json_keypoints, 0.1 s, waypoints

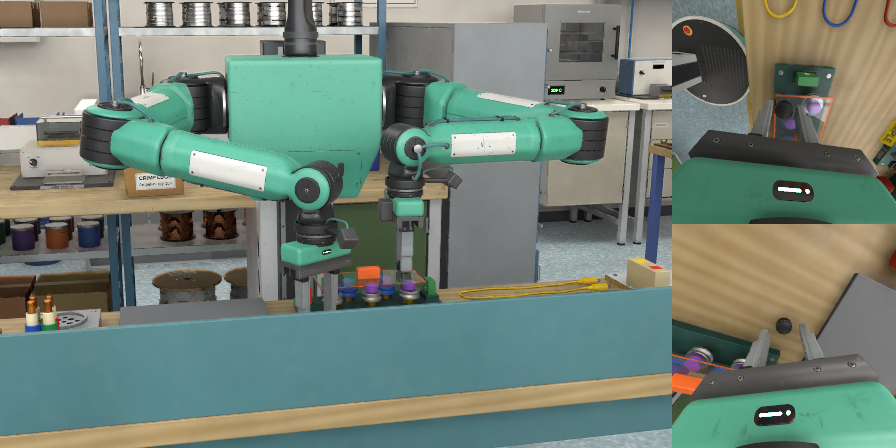R 638 -46 41, 0 0 -100, 56 -83 0, 44. L 490 131 78, 1 0 -100, 100 -5 1, 33. Base. Camera 1965 -222 500, -96 15 -23, 15 99 0
{"right": {"points": [638.1, -46.1, 160.5, 620.0, -19.1, 40.7, 655.7, -72.3, 40.4]}, "left": {"points": [489.7, 130.5, 198.0, 516.9, 129.4, 78.2, 464.1, 132.0, 77.8]}, "base": [0.0, 0.0, 0.000]}

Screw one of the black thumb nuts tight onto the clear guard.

{"right": {"points": [637.4, -46.7, 160.9, 619.7, -19.5, 41.0, 655.0, -73.0, 40.8]}, "left": {"points": [490.3, 131.2, 197.7, 517.3, 129.9, 77.8, 464.5, 132.7, 77.6]}}
